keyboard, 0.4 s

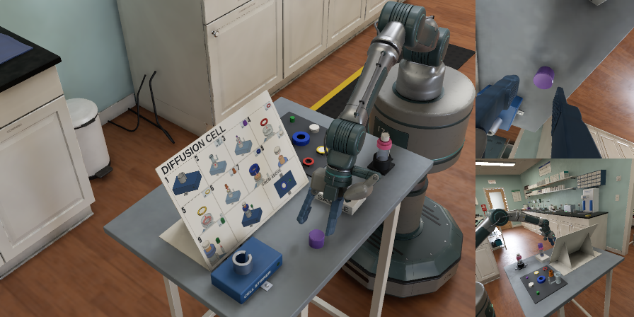R 169 1080 1003, -16 94 -29, 87 0 -49, 60. Base. Camera 1146, -3 64 77, 100 5 0

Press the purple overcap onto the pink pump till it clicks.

> a4 f30 w4
